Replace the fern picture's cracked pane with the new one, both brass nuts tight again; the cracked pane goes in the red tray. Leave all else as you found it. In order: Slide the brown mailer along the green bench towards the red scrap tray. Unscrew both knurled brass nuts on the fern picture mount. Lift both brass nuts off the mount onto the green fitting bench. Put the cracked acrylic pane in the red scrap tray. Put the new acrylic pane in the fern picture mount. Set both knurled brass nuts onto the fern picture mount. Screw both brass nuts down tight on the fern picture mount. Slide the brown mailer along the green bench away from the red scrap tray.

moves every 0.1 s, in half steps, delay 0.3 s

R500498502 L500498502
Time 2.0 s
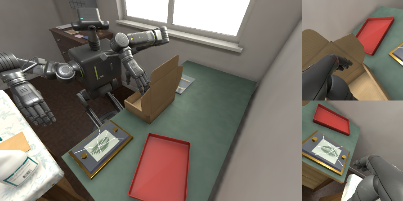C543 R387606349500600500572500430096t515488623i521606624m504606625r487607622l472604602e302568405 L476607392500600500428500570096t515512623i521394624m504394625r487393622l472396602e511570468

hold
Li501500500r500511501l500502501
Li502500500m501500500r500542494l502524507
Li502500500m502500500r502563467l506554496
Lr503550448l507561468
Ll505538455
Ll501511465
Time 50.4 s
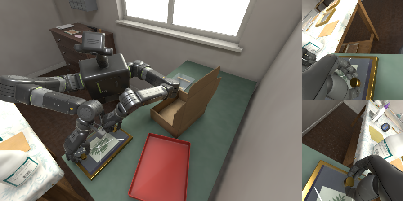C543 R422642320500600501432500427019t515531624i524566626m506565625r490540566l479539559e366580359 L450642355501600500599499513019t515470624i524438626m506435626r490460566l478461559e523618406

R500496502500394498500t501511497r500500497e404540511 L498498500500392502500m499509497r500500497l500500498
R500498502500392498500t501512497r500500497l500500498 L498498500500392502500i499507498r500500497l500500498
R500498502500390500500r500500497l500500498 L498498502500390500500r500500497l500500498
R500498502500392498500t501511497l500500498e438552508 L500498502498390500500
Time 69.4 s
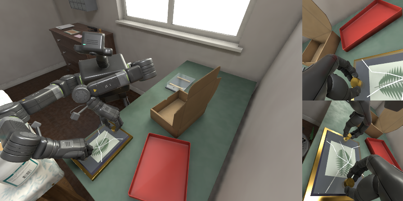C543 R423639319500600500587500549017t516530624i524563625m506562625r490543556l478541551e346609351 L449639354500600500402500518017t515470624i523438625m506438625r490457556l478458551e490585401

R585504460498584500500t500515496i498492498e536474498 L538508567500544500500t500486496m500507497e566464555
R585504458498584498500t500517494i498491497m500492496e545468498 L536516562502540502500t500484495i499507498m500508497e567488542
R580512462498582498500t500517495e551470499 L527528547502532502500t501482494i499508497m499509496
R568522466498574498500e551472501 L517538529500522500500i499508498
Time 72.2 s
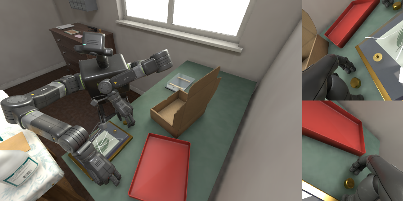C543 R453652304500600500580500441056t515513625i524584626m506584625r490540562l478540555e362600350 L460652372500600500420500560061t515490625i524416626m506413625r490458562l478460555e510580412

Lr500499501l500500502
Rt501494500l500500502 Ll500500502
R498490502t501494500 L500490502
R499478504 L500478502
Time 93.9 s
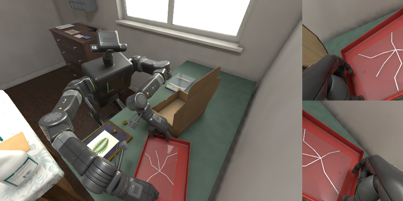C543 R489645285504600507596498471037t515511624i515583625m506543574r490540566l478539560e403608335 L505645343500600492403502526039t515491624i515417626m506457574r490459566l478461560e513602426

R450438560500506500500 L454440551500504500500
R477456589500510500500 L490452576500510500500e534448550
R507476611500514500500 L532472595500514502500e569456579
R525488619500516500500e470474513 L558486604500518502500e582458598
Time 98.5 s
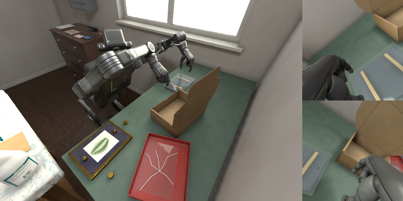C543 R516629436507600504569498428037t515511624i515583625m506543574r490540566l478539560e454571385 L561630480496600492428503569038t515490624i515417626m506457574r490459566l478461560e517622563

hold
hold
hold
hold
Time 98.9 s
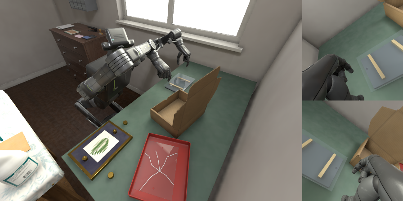C543 R519629447506600504576498435037t515511624i515583625m506543574r490540566l478539560e462571389 L559630495497600492421503562038t515490624i515417626m506457574r490459566l478461560e507622573

R505510495 L505510495
R514526489 L516524490
R525544482e530542487 L527540484
R529552481e536552486 L531548481
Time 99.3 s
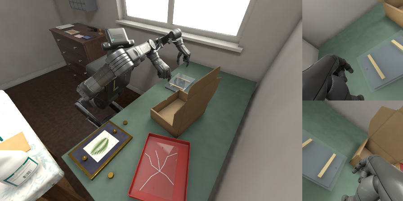C543 R519630447506600504576498435037t515511624i515583625m506543574r490540566l478539560e462571389 L559630495497600492421503562038t515490624i515417626m506457574r490459566l478461560e508622573

R521550485e532548489 L521546485
R510538492e525538494 L508534492
R500520498 L498518498
hold
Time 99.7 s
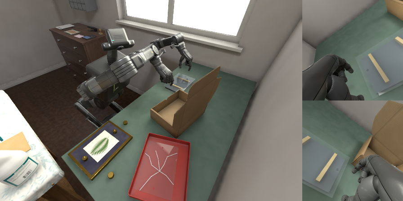C543 R524638443506600504576498435037t515511624i515583625m506543574r490540566l478539560e466578387 L564638492497600492421502562038t515490624i515417626m506457574r490459566l478461560e509622572

hold
R498498498500502500500
hold
L498496500
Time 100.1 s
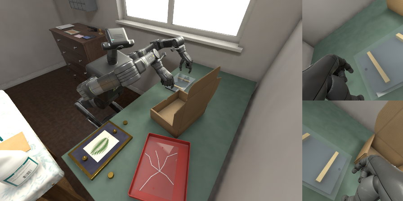C543 R524642443506600504576498435037t515511624i515583625m506543574r490540566l478539560e469582386 L565642491497600492421503562038t515490624i515417626m506457574r490459566l478461560e508622572

R498500500 L498498500
R498504500 L498504498
R498512500 L498512498
R498520500e512520499 L496518499
R498524500e516528498 L496522501500502500500
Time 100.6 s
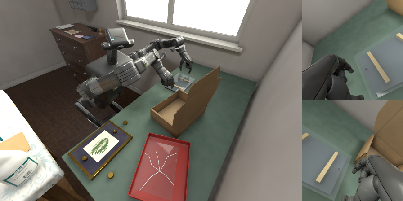C543 R524642443506600504576498435037t515511624i515583625m506543574r490540566l478539560e469582386 L565642491497600492421503562038t515490624i515417626m506457574r490459566l478461560e508622573

R498522500e517534492 L496522499
R498518498e513528493 L498518498
R498512498 L498512498
R498506500 L495506497
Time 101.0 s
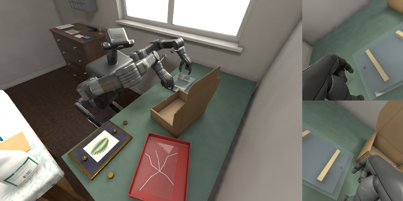C543 R525645443506600504576498435037t515511624i515583625m506543574r490540566l478539560e471585386 L565645491497600492421503562038t515490624i515417626m506457574r490459566l478461560e507623573

R501502506 L492502494
R505500511 L490498490
R509498512 L487498489
R508498510 L487496489
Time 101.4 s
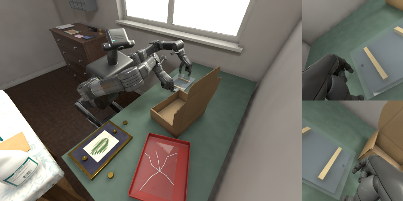C543 R525649443506600504576498435037t515511624i515583625m506543574r490540566l478539560e473589385 L565649491497600492422503562038t515490624i515417626m506457574r490459566l478461560e507624574

R506498509 L487498489
R504498509 L489498488
Rt505500501 Lt504500500
R501492506i502499501 L492494492t506500500i502500500
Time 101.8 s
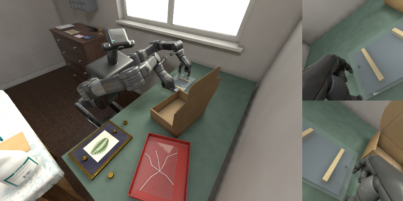C543 R526649445506600504576498435038t513511624i515583625m506543574r490540566l478539560e474590387 L563649490497600492422503562038t514490624i515417625m506457574r490459566l478461560e507624573

R501486506t508500501 L492486492i503500500
R499478506t509500501 L490478492t508500500
R497472507t507500500 L488470494t509500501
R494462512t506508500i503491500m500500499r500501499l501501499 L485462497500502500500i504501501
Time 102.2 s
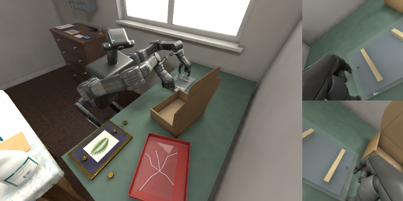C543 R527649446506600504575498434038t510511624i513584625m506543574r490540566l478539560e474590388 L563649489497600492421503562038t511489624i513417625m506457574r490459566l478461560e507624573

R491452514t505518498i503482498m500500497r500500497l501500497e487468515 L482452500t510500501
R487442517t506524497i504476496l501500497e482458518 L478444503t510500500
R486438520502498498500t505514498i503485498m500500497r500500497l501500497e482460518 L476440503t511500500
R484440522t504501500i502496500m500500497r500500497l501500497e484466520 L476440503t506496500i501503500
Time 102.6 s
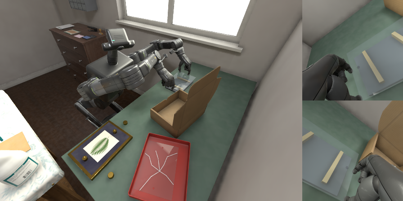C543 R526645446506600504575498434037t510511624i513583626m506543574r490540566l479539559e473588388 L562645490497600492421503562038t511489624i514416625m506457574r490459566l478461560e508623573

R486442522t503493501i501502500m500500497r500500497e480462521 L476440503t505490500i501508499m500500497r500500497l501499498
R486444522t503492501i501504500m500500497r500500497l500500498e479462523 L478444503t504487500i501511499
R488450519t503492501i501504500m500500497r500501498l500501498e477460524 L478450501t506491500i502507500m500500497r500500497l501500497
R491464514t503491501i501505501m500501498l500501499e480468521 L481464498t505496500i502503500m500500497r500500497l500500498
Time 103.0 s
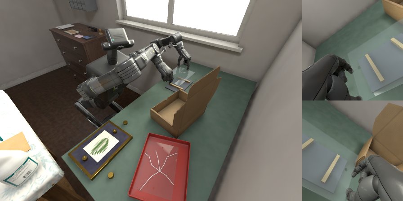C543 R524636448506600504575498434015t512527622i514571624m506543570r490540562l479539556e469580390 L560636492497600492422503562038t511491624i515418626m506457574r490459566l478461560e508622572

Rm500501501r500502500l500501501 Lt505500500i502500500m500500497l500500498
Rt504493501i502504500m500500503r500501502l500500502 Lt505501500i502500500m500500497r499500497l500500498
Rt504494501r500500503l500500502 Lt505502500i502499500r499499499l500499499
Rt504494501m500500503l500499502 Lm500500501r500499500
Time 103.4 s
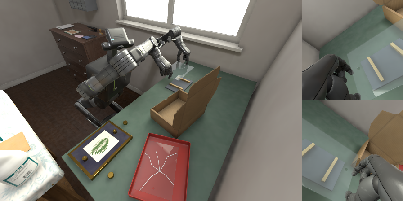C543 R521626450506600504575498434024t511521623i514576625m506544566r490540559l479540553e465573393 L557626494497600492421503562030t510484624i513422625m506457570r491460563l479461557e509620571

Ri502504501r500499502l500499502 Lt505502501i502499500m500500502r500500502l500500501
Rm500500502r500500502 Lm500500503l500501502 B500500493
Rm500500502l501500502 Lt505502501r500500502 B500500482
L492496492m500500502r500500502l501500502 B500500468
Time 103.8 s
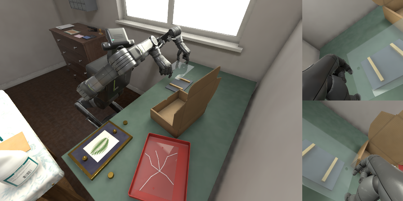C543 R521626450506600504575498434029t511517624i513578625m506544569r491541562l479540556e464572394 L557625494497600492421502562032t510485623i513420625m506457568r490459561l479460555e510620571

Rt505496500r499500501 Lt505503500 B500500455
Rm500500501 B500500444
Lm500500501r500500501 B500501436
Li502499501 B500501429
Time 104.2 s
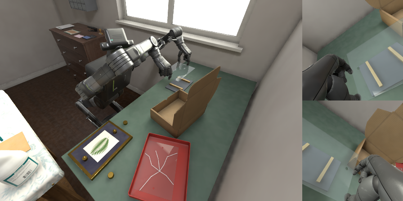C543 R520626445506600503572498431030t510516624i513580625m506544572r491541564l479539558e460572391 L558625487497600492424502565033t510486624i513419625m506457571r490459563l478461557e515620566

B500500425
Rt505496501 B500500422
B500500423
B500500427
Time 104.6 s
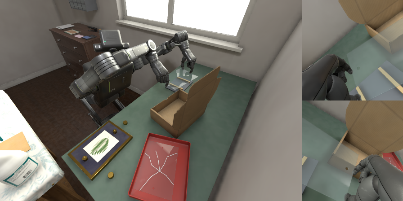C543 R514626426507600502558498419031t510516623i513580625m506544572r490541564l479539558e445572384 L559625460495600493438502578033t510486624i513419625m506457572r490459564l479460558e531620546

Rr500500501 B500500433
B500501441
B500501451
B500500462
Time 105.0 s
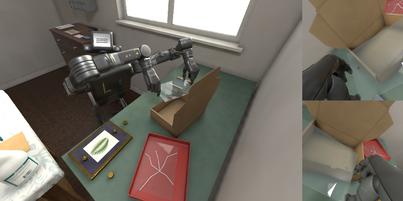C543 R501626404507600501539498408031t510516624i513580625m506544572r490541564l479539558e425572379 L553625427494600495457502590033t510486624i513419626m506457572r490459564l479460558e545620518

B500500475
hold
hold
hold
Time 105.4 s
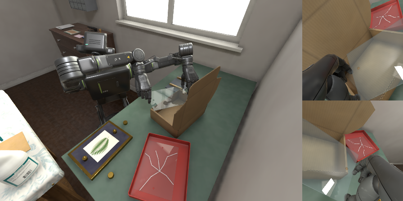C543 R491626392507600500524498403031t510516624i513580625m506544572r490541565l479539558e412572378 L545625407493600496471502596033t510486624i513419626m506457572r490459564l479460558e551620498

hold
R503496503
hold
hold
